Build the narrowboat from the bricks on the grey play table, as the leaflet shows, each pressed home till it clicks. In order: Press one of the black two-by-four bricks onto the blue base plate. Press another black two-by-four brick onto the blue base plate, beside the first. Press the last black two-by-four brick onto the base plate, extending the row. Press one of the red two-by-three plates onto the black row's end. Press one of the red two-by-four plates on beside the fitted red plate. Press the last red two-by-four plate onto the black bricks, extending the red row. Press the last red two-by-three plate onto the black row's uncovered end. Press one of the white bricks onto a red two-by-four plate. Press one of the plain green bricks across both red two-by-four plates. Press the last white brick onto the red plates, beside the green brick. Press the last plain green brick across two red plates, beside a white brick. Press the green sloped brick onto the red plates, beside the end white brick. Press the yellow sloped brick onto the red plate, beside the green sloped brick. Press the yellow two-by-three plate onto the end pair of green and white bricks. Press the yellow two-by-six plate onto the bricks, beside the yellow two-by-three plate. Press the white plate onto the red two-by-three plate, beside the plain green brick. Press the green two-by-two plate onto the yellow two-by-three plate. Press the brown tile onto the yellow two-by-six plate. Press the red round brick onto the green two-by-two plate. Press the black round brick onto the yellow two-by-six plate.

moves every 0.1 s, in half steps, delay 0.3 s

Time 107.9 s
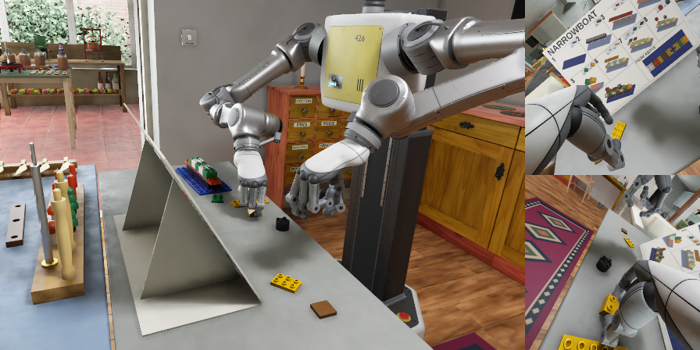C519 R503603472500600500516500401015t516528622i518571623m507547579r489543571e472557578 L530577413500600500594500534015t516472623i517426624m506453580r489457571e638495413

R484444524500512500500t501515496m500500497r500500497 L485524481504472504500
R471442544500520500500t501515496m500500497r500501497 L482530478507466504500
R460448563501528501500t501515496m500500497r500501497e469482577 L479532476507464504500e460540488
R451456577501534501500t501515496m500500497r500501497e473486591 L479534476506462505500
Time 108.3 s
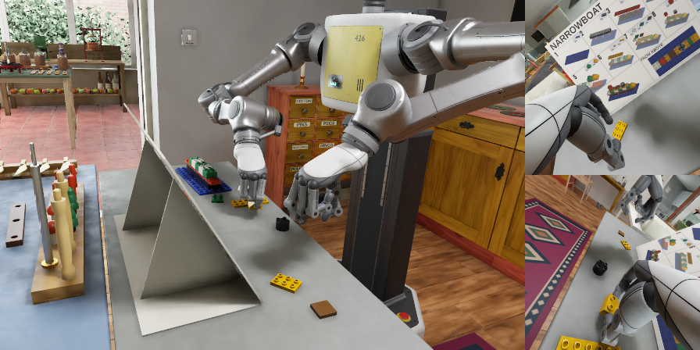C519 R502597473500600500514500401014t516529622i518571623m507547575r489543566e470555578 L528579411499600501591500542015t516472623i517426624m506453580r489457571e637498412

R448466580501538499500t501515496m500500497e479492596 L479534476505462507500
R448474582501538499500t501515496m500501497r500501498 L480538474505462507500
R447480584503538500500t501515496 L482540476503464505500
R445486583501538501500t501515496r500502499 L483538480503468505500
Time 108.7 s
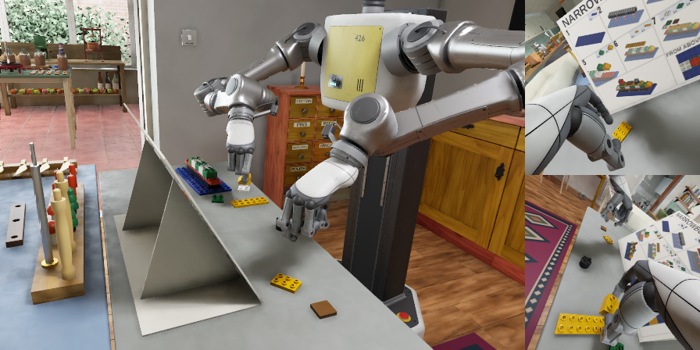C519 R494585485499600500495500400014t516529622i519571623m507547571r489545562e465551590 L523585407495600506577500564015t516472623i517426624m506453580r489457571e631506411

R445490583501538501500t502515496 L486538482503472505500
R447494584503538500500t502515496 L492536488502482504500
R447498584503540500500t502515496 L495532493499492501500
R447502584501540501500t502515496 L500522497499496501500
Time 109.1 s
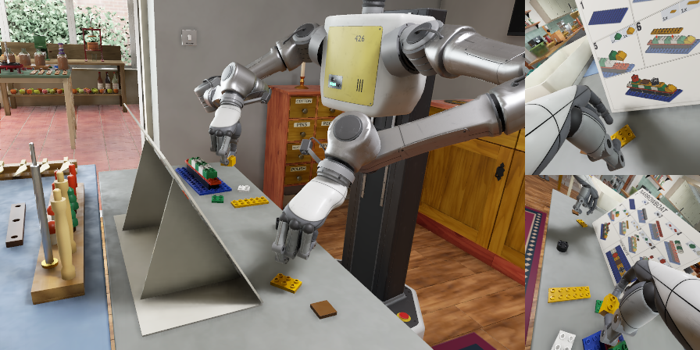C519 R482580503500600499468499405014t516529622i519571623m507548568r489546560e464551606 L519592402490599508558500581015t516472623i517426624m506453580r489457571e626516410

R447504584503538503500t502515495e516484600
R447508584503538503500t502515495e518480597 L503502500500500500500
R445510583501538501500t502515496
R447518581501538501500
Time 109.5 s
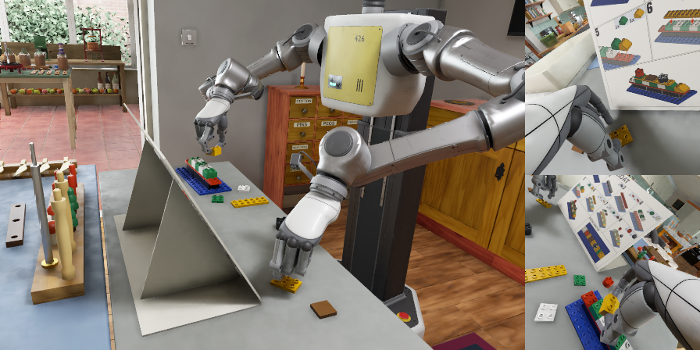C519 R470579520501600499443500418014t516529622i519571623m507548568r489547560e465551623 L517598401487599507550500586015t516472623i517426624m506453580r489457571e623522411

R448524580503538500500
R456530571501532501500
R466534556501526501500
R481534534501516501500
